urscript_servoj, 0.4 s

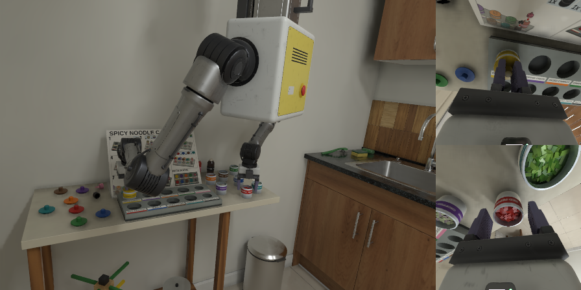R joints 35 57 -112 127 18 -65 155, 147 -249 49, 0 0 -100, -87 -50 0, 68. L joints 22 18 -39 88 26 -84 5, 496 136 77, 15 -9 -99, -51 -86 0, 14. Torso joints 570. Base. Camera -346 858 537, 50 -83 -24, -84 -53 8
servoj([0.6104, 0.9928, -1.9545, 2.2103, 0.3110, -1.1423, 2.7034]) # right
rq_move(70) # right
servoj([0.3800, 0.3129, -0.6782, 1.5304, 0.4560, -1.4728, 0.0951]) # left
rq_move(216) # left
set_torso([0.570])
set_base([0.000, 0.000, 0.0000])

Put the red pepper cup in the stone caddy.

servoj([0.5976, 0.9807, -1.9508, 2.1748, 0.3097, -1.1222, 2.6995]) # right
rq_move(124) # right
servoj([0.3740, 0.3045, -0.6834, 1.4899, 0.4474, -1.4328, 0.0852]) # left
rq_move(233) # left
set_base([0.000, 0.000, 0.0001])
